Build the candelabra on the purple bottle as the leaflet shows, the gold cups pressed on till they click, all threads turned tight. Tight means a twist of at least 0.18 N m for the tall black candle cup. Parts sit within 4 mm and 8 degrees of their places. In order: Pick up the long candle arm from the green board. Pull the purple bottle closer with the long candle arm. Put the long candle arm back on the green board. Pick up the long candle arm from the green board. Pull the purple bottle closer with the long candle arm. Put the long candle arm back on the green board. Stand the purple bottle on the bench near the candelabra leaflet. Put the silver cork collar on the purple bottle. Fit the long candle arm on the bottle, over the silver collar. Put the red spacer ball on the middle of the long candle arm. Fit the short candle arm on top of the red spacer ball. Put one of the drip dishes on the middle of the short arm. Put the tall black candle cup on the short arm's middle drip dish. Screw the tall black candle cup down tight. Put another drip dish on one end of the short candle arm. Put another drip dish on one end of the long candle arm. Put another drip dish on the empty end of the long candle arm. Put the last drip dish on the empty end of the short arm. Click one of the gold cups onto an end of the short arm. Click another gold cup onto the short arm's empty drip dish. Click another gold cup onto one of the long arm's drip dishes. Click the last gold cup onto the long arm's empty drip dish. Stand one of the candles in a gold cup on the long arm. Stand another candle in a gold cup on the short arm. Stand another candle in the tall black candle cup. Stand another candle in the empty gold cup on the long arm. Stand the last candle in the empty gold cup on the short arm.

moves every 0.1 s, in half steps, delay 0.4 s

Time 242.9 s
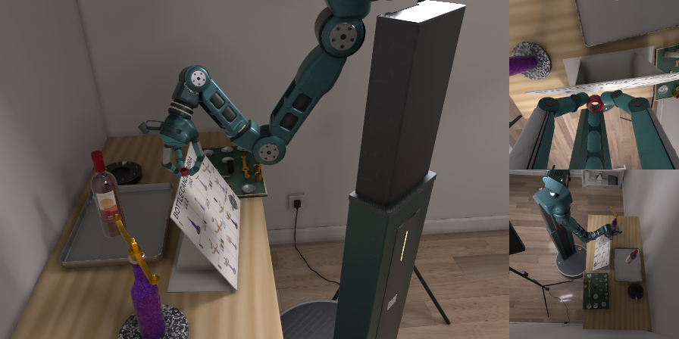C531 R451646489500600500558500582023t500481652i518510652m483510652e508635505

R470480370498460500500m512496495
R473482374498462502500m512496495
R475484382498464502500m512496495
R479484399498468500500m512496495
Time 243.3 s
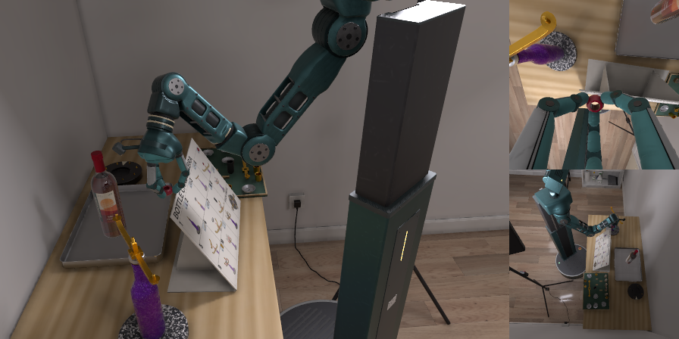C531 R446642461500600500533500594023t500481652i518510652m483510652e499627492

R481486417498474500500m512496495
R485490443498482502500m512496495
R491494463498488502500m512496495
R494496480m512496495
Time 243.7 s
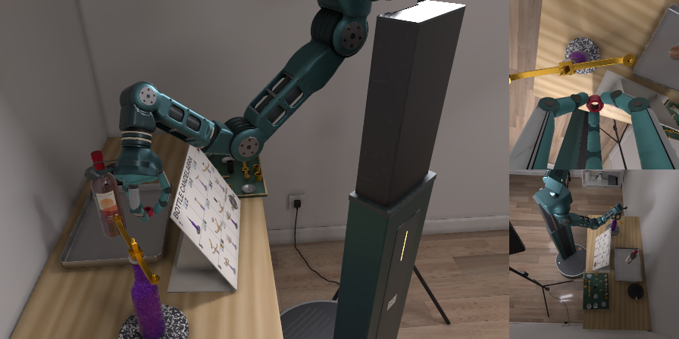C531 R440639436500600500506500600023t500481652i518510652m483510652e492615478

Rm512496495
Rm512496495
Ri488494494m512496494
Ri488494494m512496494
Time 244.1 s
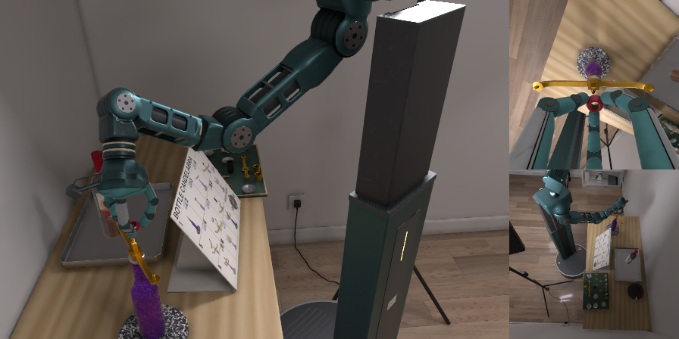C531 R437636422500600500492500600023t500481652i518510652m483510652e488606470

Ri488494495m512496495
R500506500i488494494m512496495
R496520502i488494494m512496495
R496534502i488494494m512496495
